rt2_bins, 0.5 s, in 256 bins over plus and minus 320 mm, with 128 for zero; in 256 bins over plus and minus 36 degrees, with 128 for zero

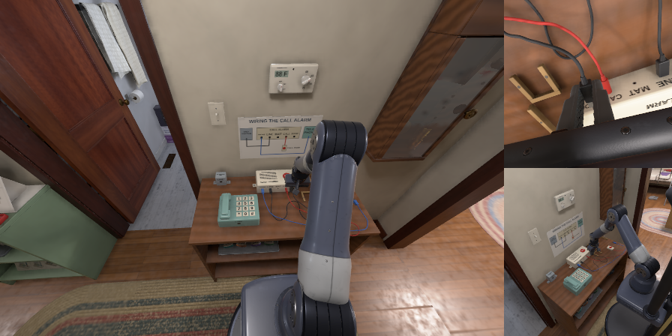R 569 -96 91, 20 -2 -98, 7 100 -1, 14. Base. Head -3 44. Camera 24 149 788, 72 -4 -69, -5 -100 0

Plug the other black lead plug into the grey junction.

0 139 177 132 129 128 132 255 128 128 128 128 128
